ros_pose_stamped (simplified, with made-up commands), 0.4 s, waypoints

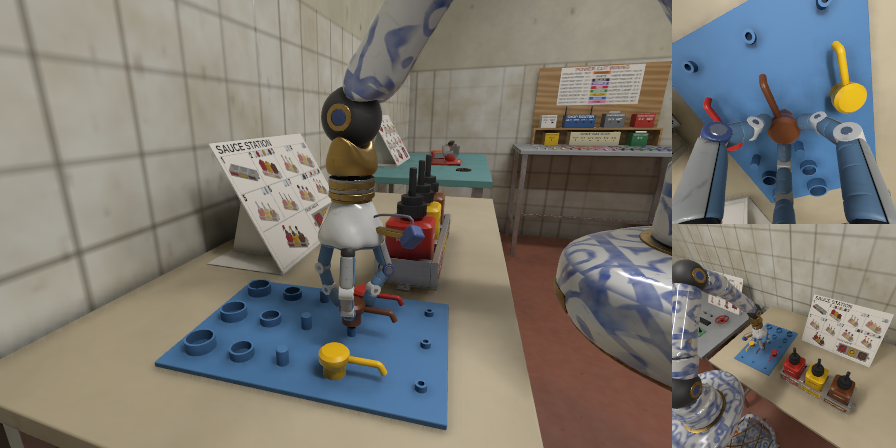R 490 85 61, 0 0 -100, 75 66 0, 32, tips 0 -24 146, 21 12 146, -20 12 146. Base. Camera 346 524 314, 34 -90 -29, -94 -35 -2
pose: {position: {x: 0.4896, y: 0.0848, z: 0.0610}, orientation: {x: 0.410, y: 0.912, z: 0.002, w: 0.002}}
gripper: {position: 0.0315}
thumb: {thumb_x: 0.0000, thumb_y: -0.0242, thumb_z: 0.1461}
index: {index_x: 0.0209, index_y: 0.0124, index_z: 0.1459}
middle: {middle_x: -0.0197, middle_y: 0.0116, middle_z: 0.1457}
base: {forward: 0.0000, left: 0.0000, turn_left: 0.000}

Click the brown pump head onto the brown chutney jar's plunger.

pose: {position: {x: 0.4878, y: 0.0609, z: 0.1487}, orientation: {x: 0.411, y: 0.912, z: 0.001, w: 0.000}}
gripper: {position: 0.0165}
thumb: {thumb_x: 0.0000, thumb_y: -0.0002, thumb_z: 0.1341}
index: {index_x: -0.0081, index_y: -0.0046, index_z: 0.1278}
middle: {middle_x: 0.0083, middle_y: -0.0044, middle_z: 0.1277}
base: {forward: -0.0001, left: 0.0000, turn_left: 0.000}
